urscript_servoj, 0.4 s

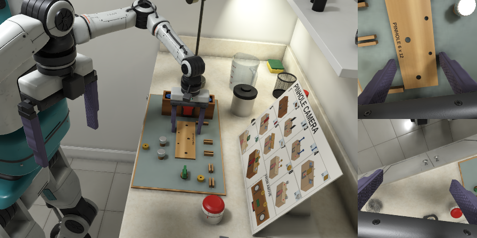R joints 131 48 -87 113 -49 108 -90, 312 -195 332, 0 0 -100, 29 96 0, 128. L joints 98 53 -110 97 93 -75 144, 477 296 22, 0 0 -100, -98 -20 0, 82. Torso joints 362. Base. Camera 612 -649 789, -14 79 -60, 97 23 8
servoj([2.2940, 0.8426, -1.5170, 1.9804, -0.8613, 1.8888, -1.5752]) # right
rq_move(0) # right
servoj([1.7020, 0.9289, -1.9250, 1.6960, 1.6152, -1.3145, 2.5167]) # left
rq_move(91) # left
set_torso([0.362])
set_base([0.000, 0.000, 0.0000])

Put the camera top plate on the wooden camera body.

servoj([1.7052, 0.9299, -1.9225, 1.6973, 1.6175, -1.3194, 2.5160]) # left
rq_move(133) # left
set_base([0.000, 0.000, -0.0001])
